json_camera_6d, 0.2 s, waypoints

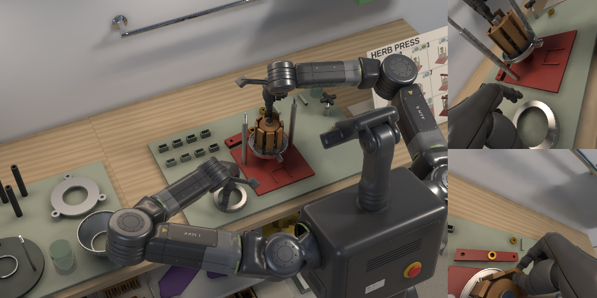R 130 -116 1803, 1 72 70, -3 -69 72, 0, tips 16 37 125, 16 56 126, 6 44 65, -10 42 57, -22 41 52. L 16 120 1758, 1 66 75, -26 73 -64, 96, tips 15 12 123, 23 -106 124, 6 -106 125, -10 -40 66, -21 -39 59. Base. Camera 1434, -1 -67 -74
{"right": {"position": [0.130, -0.116, 1.803], "rotation": [-1.000, 0.023, -0.014, -0.026, -0.695, 0.719], "gripper": 0.000, "thumb": [0.016, 0.037, 0.125], "index": [0.016, 0.056, 0.126], "middle": [0.006, 0.044, 0.065], "ring": [-0.010, 0.042, 0.057], "little": [-0.022, 0.041, 0.052]}, "left": {"position": [0.016, 0.120, 1.758], "rotation": [0.966, 0.185, -0.180, -0.257, 0.727, -0.637], "gripper": 0.096, "thumb": [0.015, 0.012, 0.123], "index": [0.023, -0.106, 0.124], "middle": [0.006, -0.106, 0.125], "ring": [-0.010, -0.040, 0.066], "little": [-0.021, -0.039, 0.059]}, "base": [0.000, 0.000, 0.000]}

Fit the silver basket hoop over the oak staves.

{"right": {"position": [0.130, -0.114, 1.806], "rotation": [-1.000, 0.023, -0.014, -0.026, -0.695, 0.719], "gripper": 0.000, "thumb": [0.016, 0.047, 0.121], "index": [0.017, 0.045, 0.123], "middle": [0.006, 0.044, 0.065], "ring": [-0.011, 0.042, 0.058], "little": [-0.021, 0.041, 0.052]}, "left": {"position": [0.016, 0.120, 1.758], "rotation": [0.967, 0.183, -0.179, -0.256, 0.726, -0.638], "gripper": 0.096, "thumb": [0.015, 0.012, 0.123], "index": [0.023, -0.106, 0.124], "middle": [0.006, -0.106, 0.125], "ring": [-0.010, -0.040, 0.066], "little": [-0.021, -0.039, 0.059]}, "base": [0.000, 0.000, 0.000]}
